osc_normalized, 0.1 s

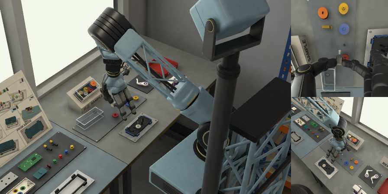R 670 -70 864, 2 1 -100, -100 -1 -2, 12, tips 0 -19 158, 30 100 175, 0 16 160, -30 99 174. Camera -540 1043 2237, 52 -57 -63, -73 -68 1

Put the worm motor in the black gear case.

[-0.135, 0.026, 0.017, -0.003, -0.007, 0.031, 1.00, 0.000, 0.000, 0.000, 0.000, 0.000, 0.000, 0.000, 0.000, 0.000, 0.000, 0.000, 0.000]
